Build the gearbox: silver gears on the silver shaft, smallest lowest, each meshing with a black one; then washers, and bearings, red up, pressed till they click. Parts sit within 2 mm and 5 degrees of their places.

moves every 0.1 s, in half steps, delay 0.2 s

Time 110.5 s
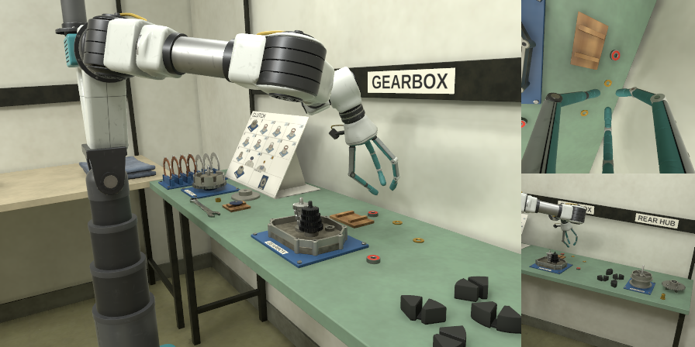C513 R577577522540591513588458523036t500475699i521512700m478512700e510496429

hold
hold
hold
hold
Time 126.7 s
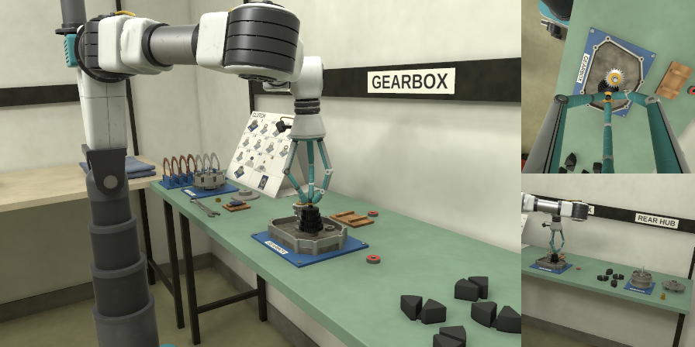C513 R525573496500600500595500531012t500488698i511507699m489506699e499487410

hold
hold
Rt500504499i494496498m507497498
Rt500498500i500500499m500500499
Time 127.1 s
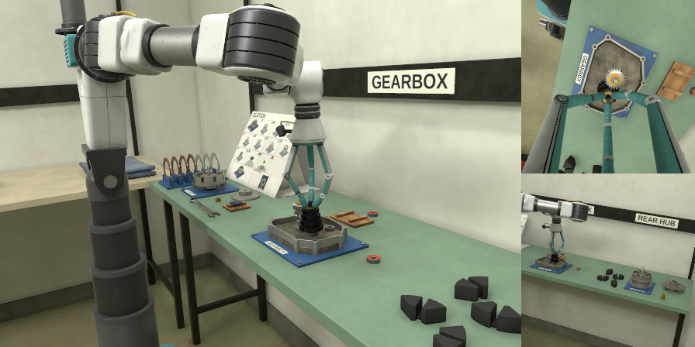C513 R525575496500600500595500531012t500488699i511507699m489506699e499488410

Rt500491500i506504500m493504500
Rt500489501i509505501m491506501
Rt500489501i510506501m491506501
Rt500496501i505503501m496503501
Ri501500500
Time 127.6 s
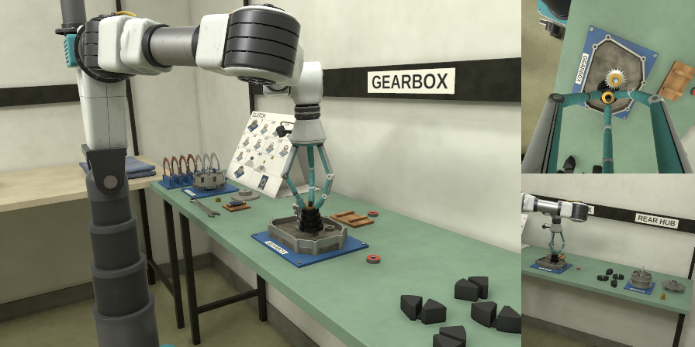C513 R525576496500600500595500531029t500479699i518511699m482510699e499488410

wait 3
R500470506501500498500
R508446512501496496500t500498500i502501500m498501500e500480497
R532436537505490488500t500497500i503502500m497502500e512476513
R554446564507482482500
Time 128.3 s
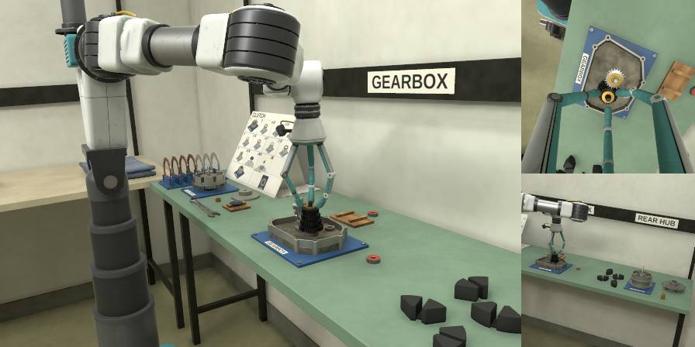C513 R525574496500600500595500531034t500476700i520512699m480512700e499488410

R574468583509476476500
R582484592509472474500
R583492594510470469500
R582496592510468467500
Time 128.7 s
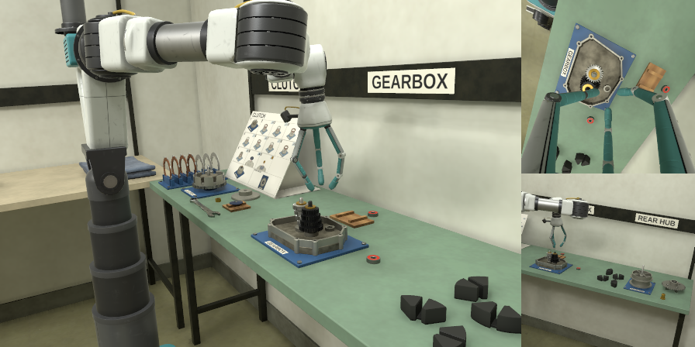C513 R535566506510599504591489540041t500473700i523513700m477514700e502485414

R582502592508466465500
R582508592506466465500e529518553
R582522592503466466500e529520559
R581536590500468469500
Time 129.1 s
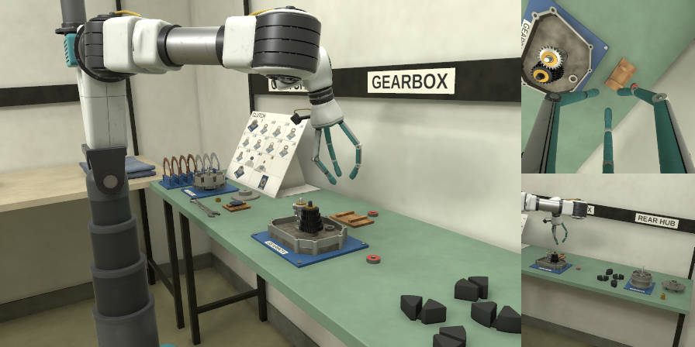C513 R550566522525596512579472554041t500473700i523514700m477514700e508487423

R575558582498470475500
R564578570497472482500
R544590550496478489500
R525586529495484493500
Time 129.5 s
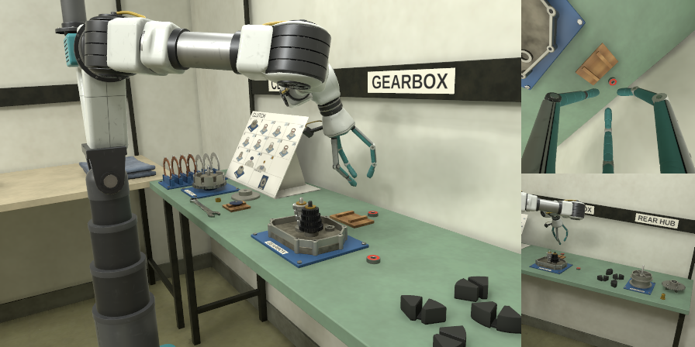C513 R564572536537591517563461567041t500473700i523514700m477514700e514491435

R510560513
Re500510506
hold
hold
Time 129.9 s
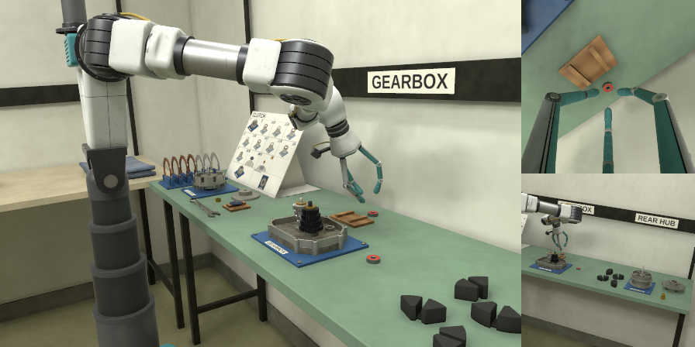C513 R569585541539590518555461574041t500473700i523514700m477514700e515498442

hold
hold
R509506508494498510500
R521514512489498522500
R531518519484500531500
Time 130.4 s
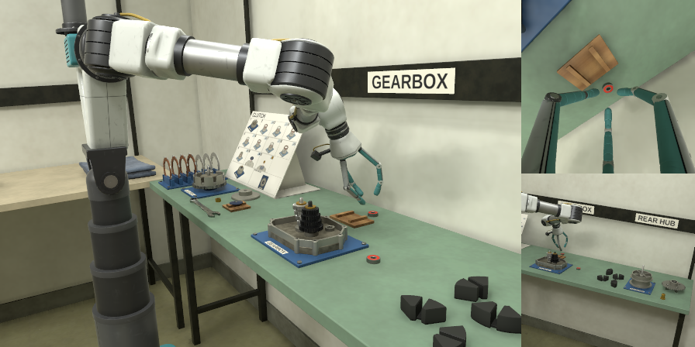C513 R569586541539590519555461574041t500473700i523514700m477514700e516498443

R531518519482500537500
R526518516482500537500
R521520515482500537500
R517528514483500536500
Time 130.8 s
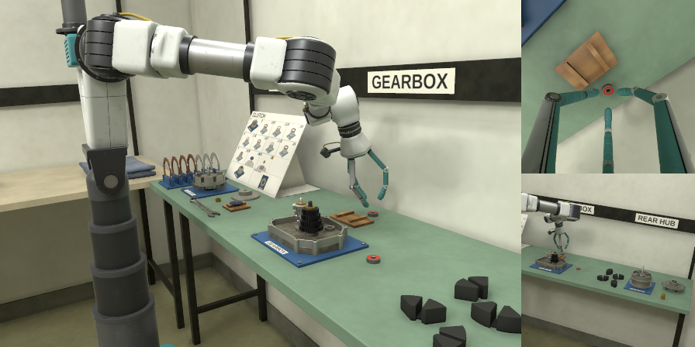C513 R572589543526596512559475576041t500473700i523514700m477514700e518496452

R514534512484500531500
R506538508489500522500
R500536503
R497524500
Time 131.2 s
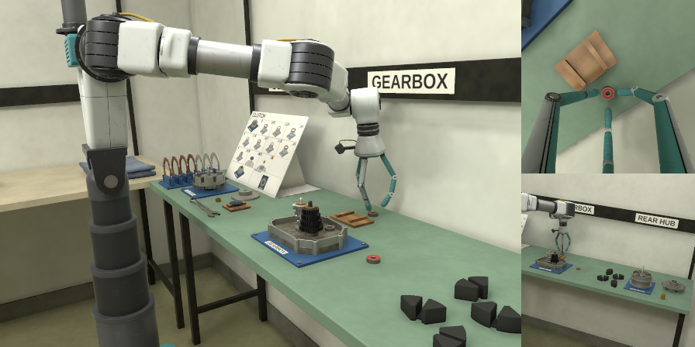C513 R575594544505600503563495578041t500473700i523514700m477514700e520497469

hold
hold
Rt500503500i498499500m503498500
Rt500506500i496497500m505497500
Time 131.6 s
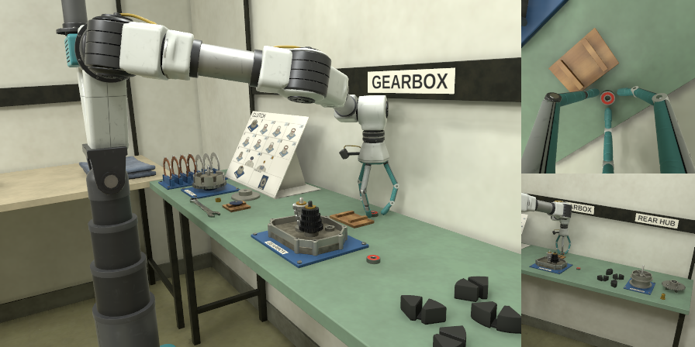C513 R575599545500600500563500578041t500473700i523514700m477514700e520500475

hold
Rt500506500i496498500m505497500
Rt500506500i495498500m505497500
Rt500506500m505497500
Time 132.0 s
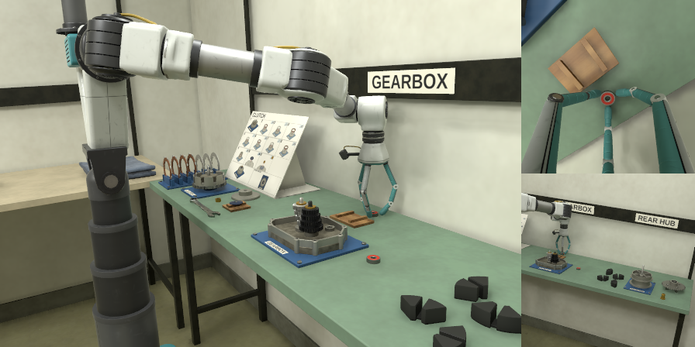C513 R575599545500600500563500578032t500478700i520511699m481511700e520500475

Rt500502499i498499499m502498499
Rt500507497i491494496m510494496
Rt500513495i483489493m518489493
Rt500517494i479487492m522487491
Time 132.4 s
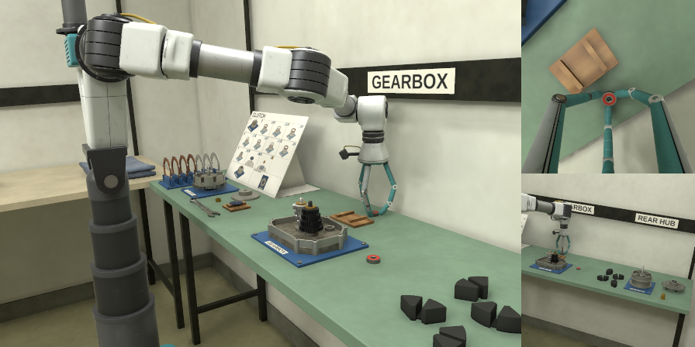C513 R575599545500600500563500578027t500482700i518511700m483510700e520500475

Ri479488492
Ri479490492
hold
hold
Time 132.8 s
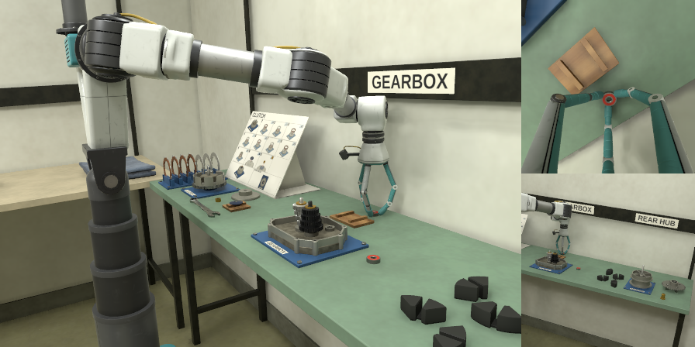C513 R575599545500600500563500578024t500484699i518509699m484510699e520500475

R497480500e503488503
R497462500e504478495
R496434499501500496500e505464475
R491414495503500490500e506458453
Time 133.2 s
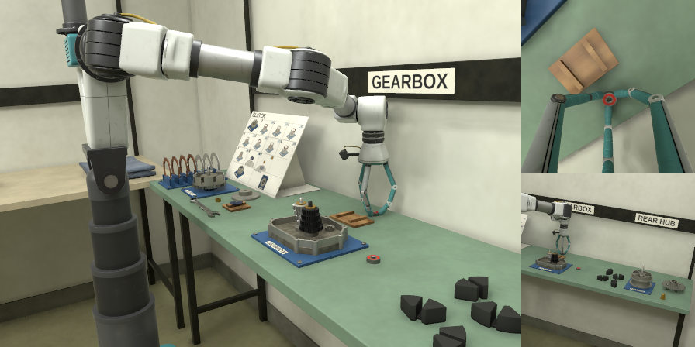C513 R575599545500600500563500578024t500484699i517509699m484510699e520500475

R482394487510500479500i478491492m522487491e503450413
R467382480513500469500e496446384
R447384466517500462500e485452362
R429394454518500460500
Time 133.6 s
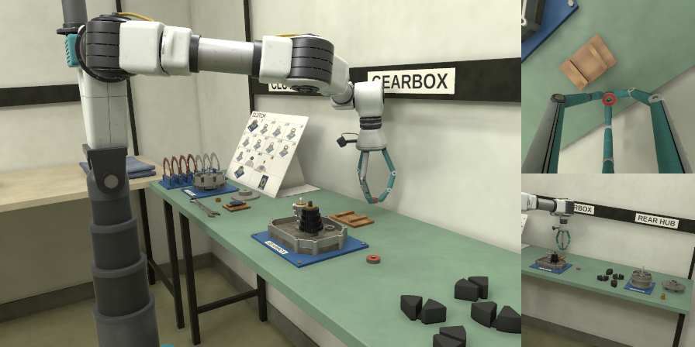C513 R575587544505600502563495578024t500484698i517509699m484510699e521493468

R411416441518500460500
R398434432516498466500t500514496i479488492m524490491
R386456427511498478500
R384472423505498491500e450494392
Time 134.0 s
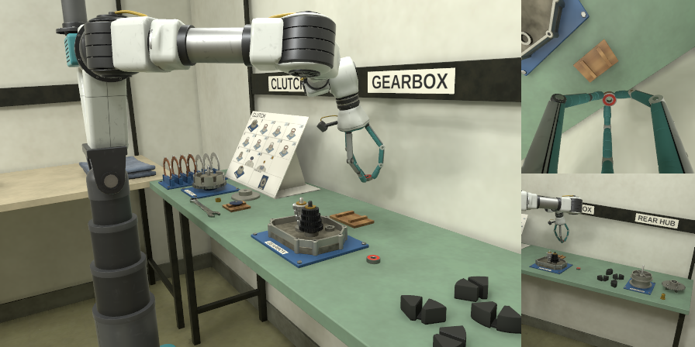C513 R567570538527596511559474576024t500484698i516512699m483508699e517486444

R387486423497500510500
R391492424491500524500i480487492m524491490
R394494427486500535500
R399496428481500541500
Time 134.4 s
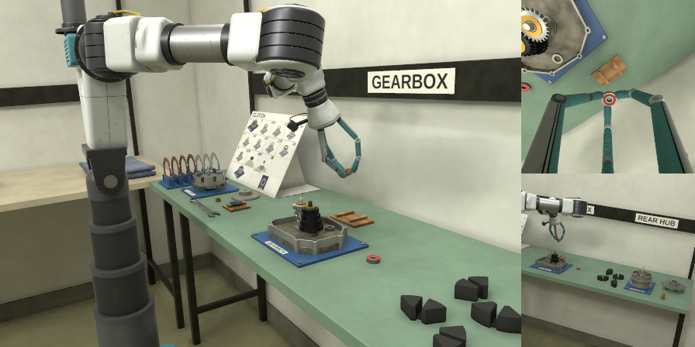C513 R550564526536592515556466575024t500484699i516511699m483509699e509486425

R400500426480500543500
R405508430481500541500
R421522444486500532500
R443532459491500524500i477490492m522490492e486502480
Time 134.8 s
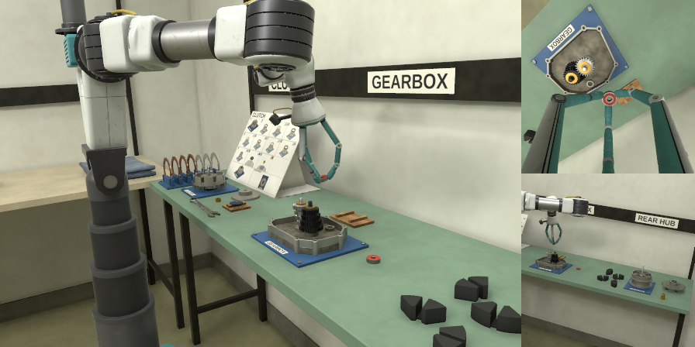C513 R532564513516598507561484577024t500484699i518510699m485510699e505483418

R468528479494500513500
R484516491i476493492m520487492
hold
hold
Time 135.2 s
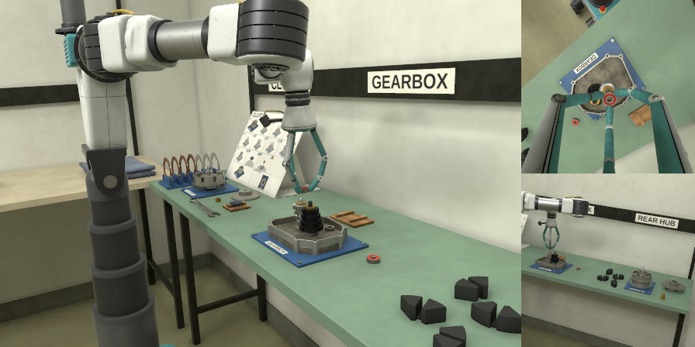C513 R521569504501600501563499578024t500484699i519508699m486512699e503483415

Ri476491491
hold
R499502502t500526490i461481482m538479481
R496508502t500542479i445468464m557471463
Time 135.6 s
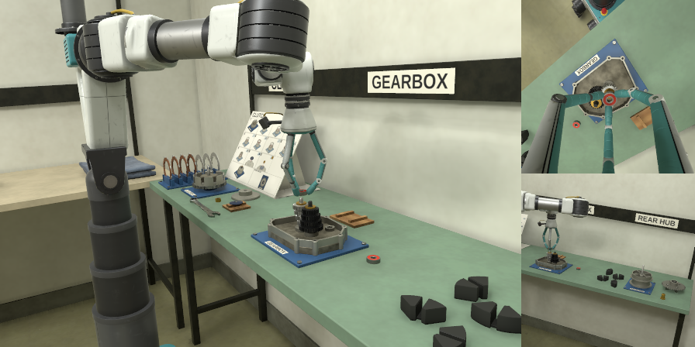C513 R520570504500600500563500578024t500484699i517511699m484510699e503483415

R496514502t500547474i439464456m563468455
R496518502t500544476i441461455m565471454
R499518502t500530484i464466469m550482466
R499520502t500514496i496480498m522499492
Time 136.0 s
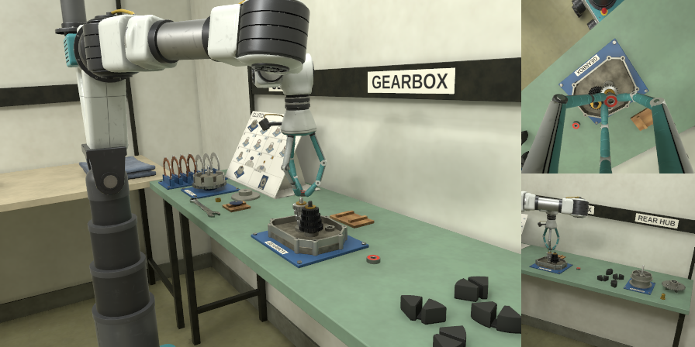C513 R520571504500600500563500578004t500505690i493509691m495492692e503484415

R496516502t500467521i544508533m473527527
R496510502t500471520i545509532m473526526
Rt500476515i537505523m481522517
R497498500t500490506i518497508m499513504
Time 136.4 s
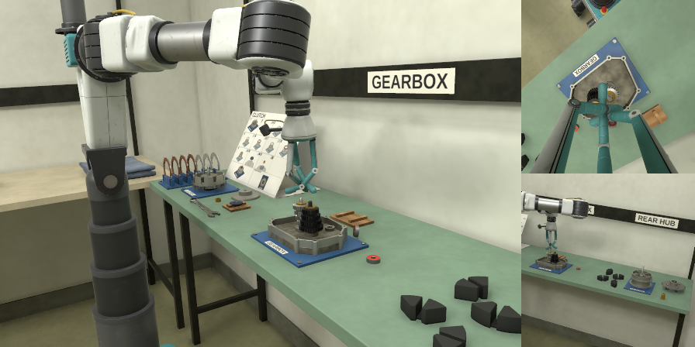C513 R520574504500600500563500578051t500523683i460494675m522476680e503485416

Rt500487506i521498508m496513504
hold
hold
Ri520498506
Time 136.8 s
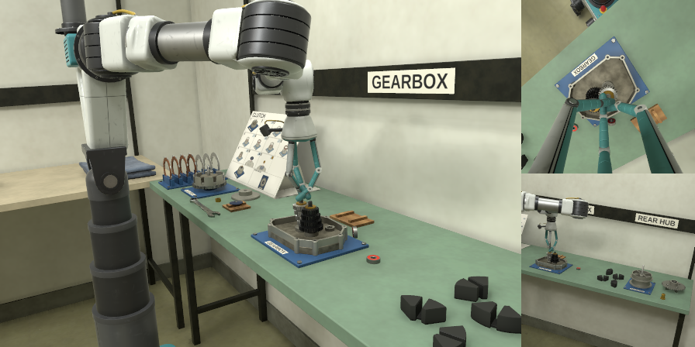C513 R520574505500600501563499578014t500509694i481503692m502488696e503485416

Ri516504506m495509503
R497488495t500483505i520506506m491511503
R505466494499496502500t500471506i531512507m481517504
R533454489499490502500t500461505i539516506m473522503
R568454481499482502500t500466503i534514503m478519501
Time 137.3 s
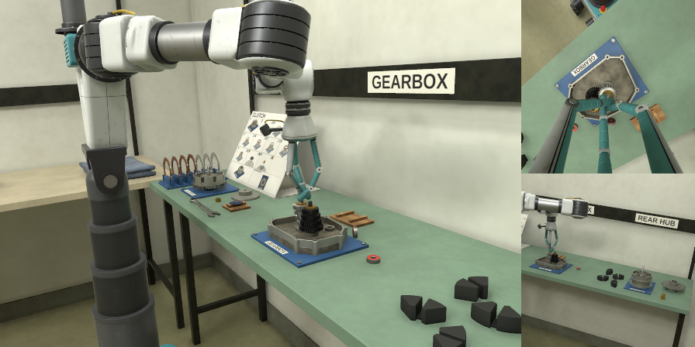C513 R520574505500600501563499578011t500508695i484505694m498490697e503485416

R603466477500474500500i520503500m488513499
R620484473500466500500
R621510474498462499500m500504500
R614536476498462499500e518504525
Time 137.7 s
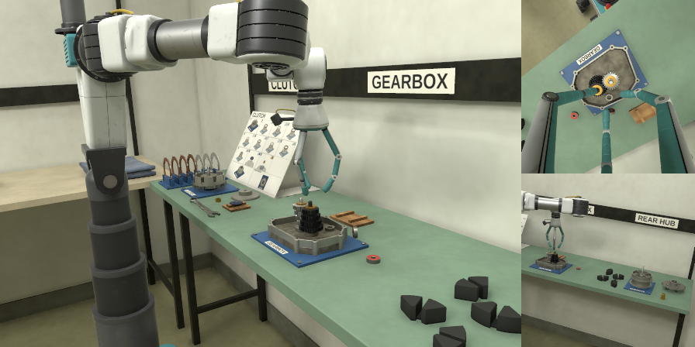C513 R529567502500600500556500583052t500467700i525521700m471513700e503482415

R595568481498464499500
R571592484498466499500
R543600489500470497500
R519592493500478497500
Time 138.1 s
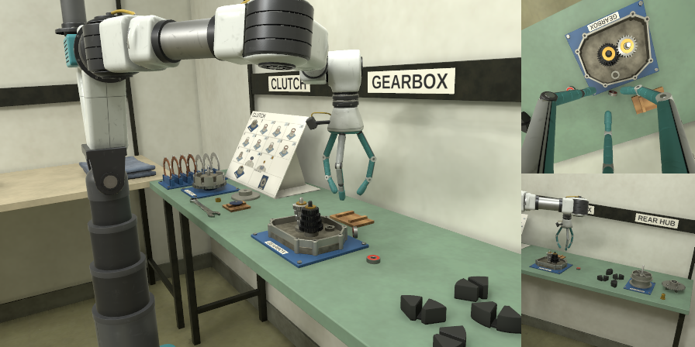C513 R548572498499600500538501593055t500466700i529517700m470517700e506483419

R507564498501486498500
R500534500
hold
hold
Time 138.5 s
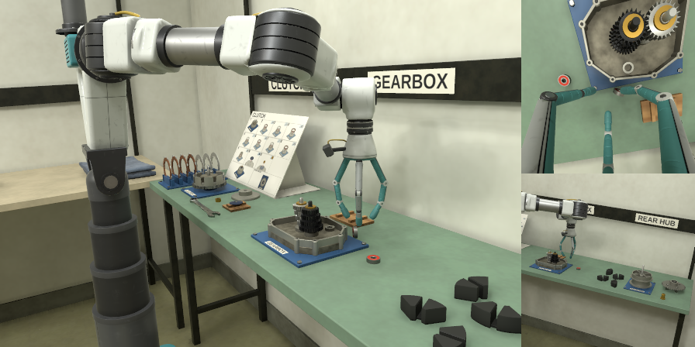C513 R554587496499600500524501597055t500466700i529517700m470517700e507488422

hold
R497512503
R499526504
R498536506498500499500
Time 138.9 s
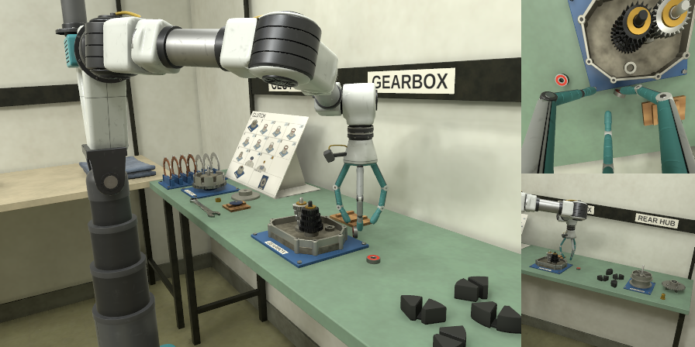C513 R555589496499600500523500597055t500466700i529517700m470517700e508489422

R500536506
R505524504500500497500
R510512503
R514502502
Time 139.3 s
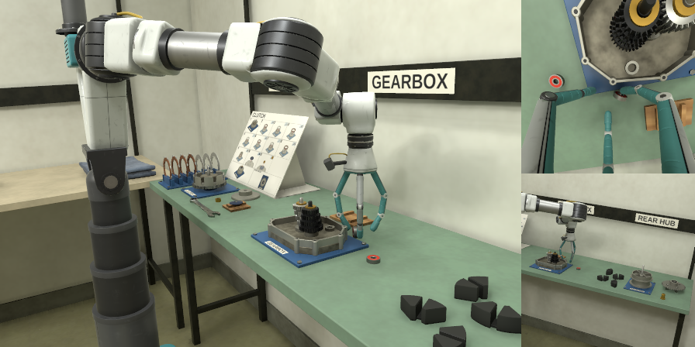C513 R555595497500600499523501597055t500466700i529517700m470517700e508492424

R516498500
R516498500
R513494500
R504480501502498494500
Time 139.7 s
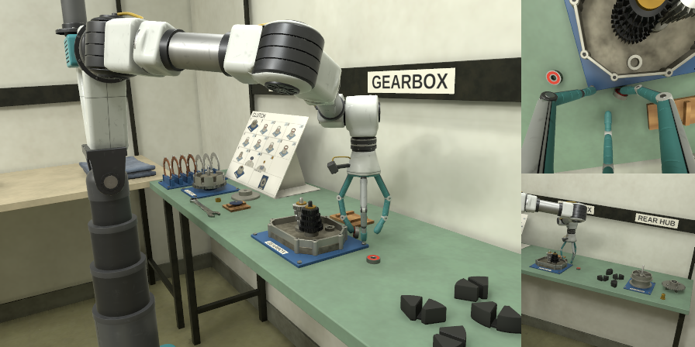C513 R558596497500600500523500597055t500466700i529517700m470517700e509492425

R495466503503496487500t500503500i497498500m503498500e488484477
R482458506505492475500t500505500i496497500m505497500
R472460508506488465500t500506500i496497500
R465468510505486460500t500502500i498499500
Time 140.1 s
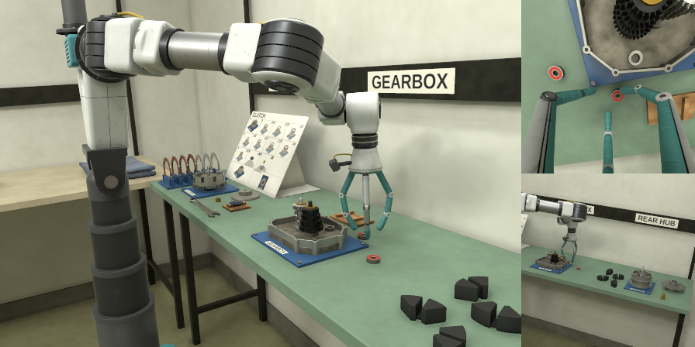C513 R559593497504600501522498598052t500468700i528516700m472516700e508491424

R460476511506484458500t500506498i492496498m508496498
R456480515506486458500t500501500i498499500m501499500
R453484518507486461500t500506499i494496499m506496499
R463488516506490471500t500498501i502501501m497501501
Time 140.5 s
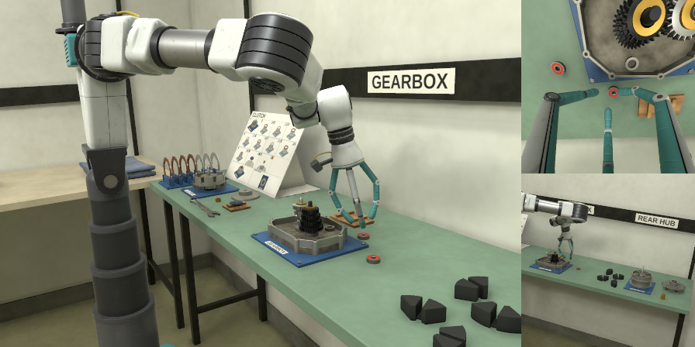C513 R555588499525597505513492599038t500474699i522513699m479512699e503490416

hold
hold
Rt500499500m499501500
hold
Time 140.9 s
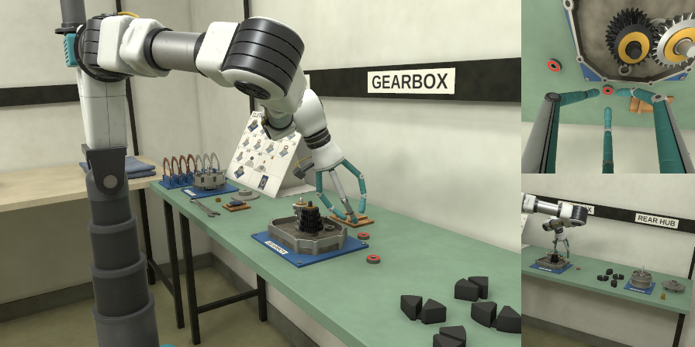C513 R551586501539591509506487599039t500473699i522513699m477513699e499492411

hold
R513508503496500515500
R529518506491500529500
R541524511489500541500
R541526511487500547500
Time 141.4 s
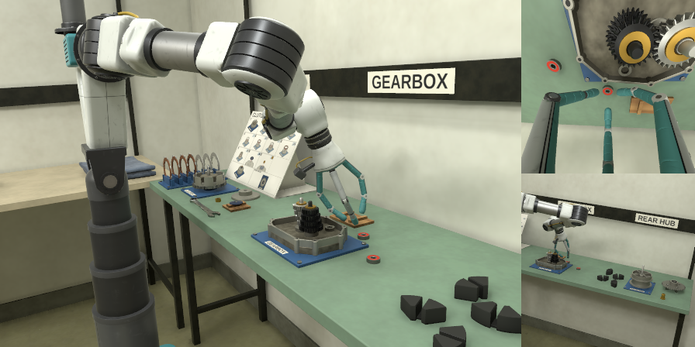C513 R552587501536593508507488599040t500473699i523513699m477513699e499492411

R533528510488500548500e551488577
R528532508490500546500
R518538507493500533500
R506542505
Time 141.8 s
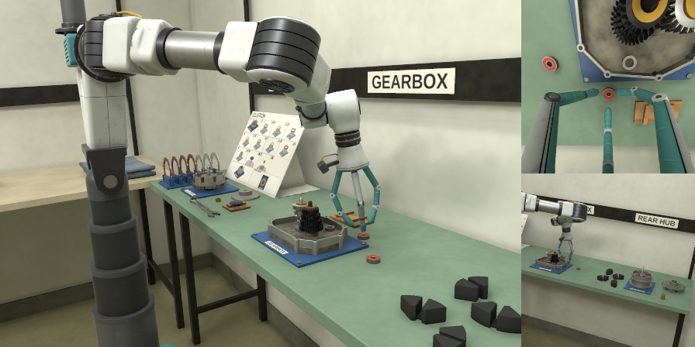C513 R557593502512599502508497600040t500473699i523513699m477513699e507491422

R499530502
hold
hold
Rt500503500i498499500m502499500
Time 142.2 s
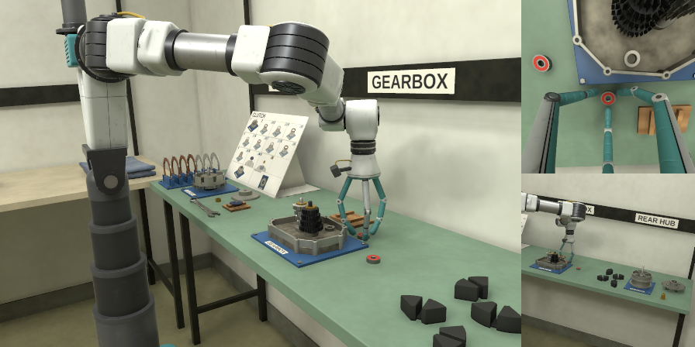C513 R558599502500600500509500600040t500473699i523513699m477513699e512492431

Rt500505500i496498500m504498500
Ri496498500
Rt500505500i496498500m504498500
Rt500505500i496498500m504498500
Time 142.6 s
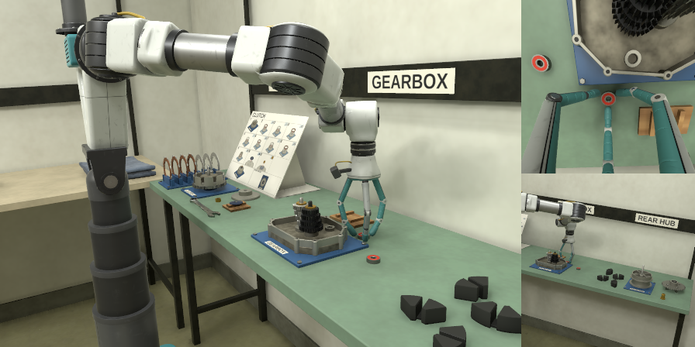C513 R558599503500600500509500600034t500477699i520512699m479512699e512492431

Rt500505500i496498500m504498500
Rt500499500i499500500m500499500
Rt500505498i492495497m508495497
Rt500512496i485491494m515491494
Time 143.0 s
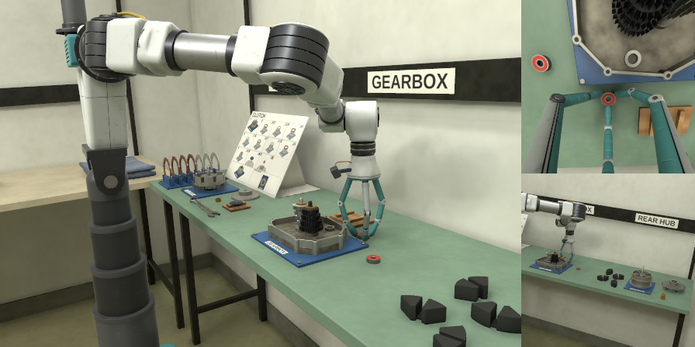C513 R558599503500600500509500600027t500481700i518510700m482511700e512492431

Rt500518494i479487492m521489492
hold
Rt500515495
Rm520489492
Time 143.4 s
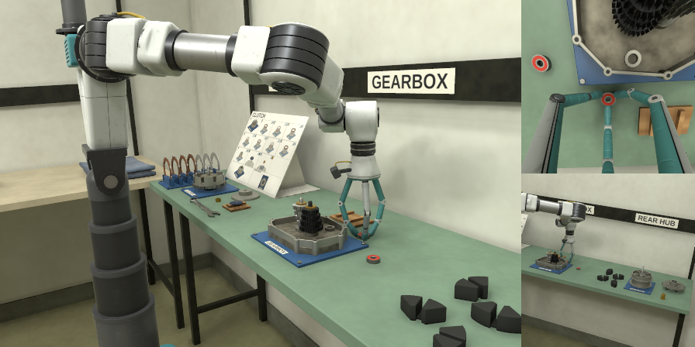C513 R558599502500600500509500600024t500482699i516510699m483509699e512492431

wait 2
R497482500
R497462500
R496430502502502494500
R489404501503504487500
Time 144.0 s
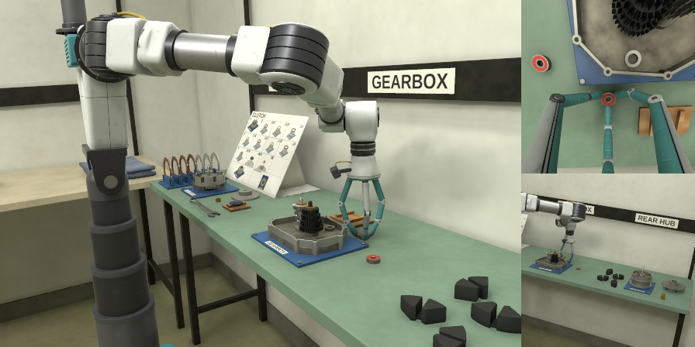C513 R558599502500600500509500600024t500482698i516510699m484510699e512492430

R479382500507506477500e468458436
R463370500509506468500
R438372502511508465500
R414384503510508469500
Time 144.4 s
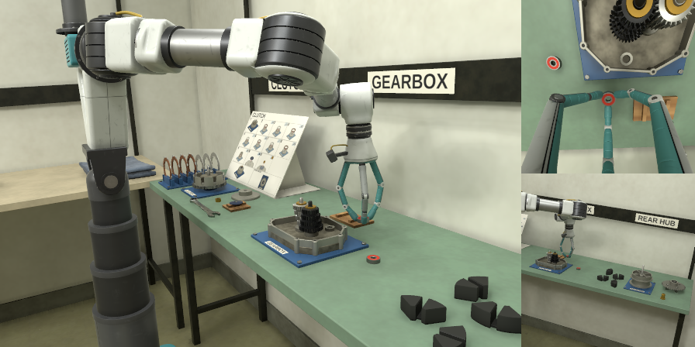C513 R558586503506600501510498599024t500482698i516510699m484510699e509488425

R390414507505510491500
R376444508498510512500
R368476511493510530500
R370498511489508538500e511488512
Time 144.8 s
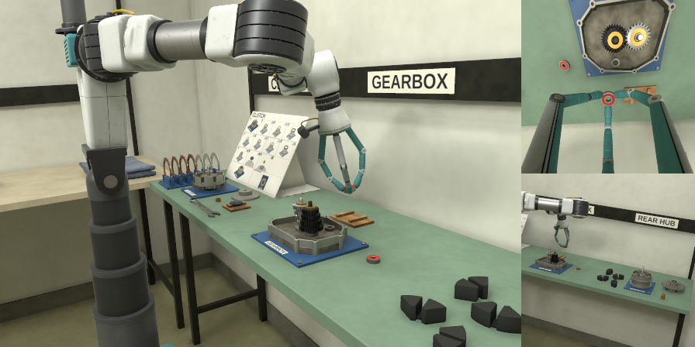C513 R547567503523597506514490599024t500482698i516510699m484509699e501483413

R393520509492506535500e513494519
R422532505494504526500i481487492m521490493
R456530502
R479518500
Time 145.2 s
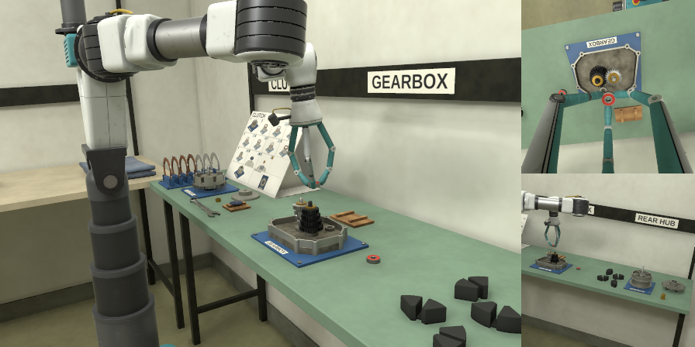C513 R526565504507600501520497598024t500482698i516510699m484510699e503482415

hold
R496500502499500502500
Rm519488492
hold
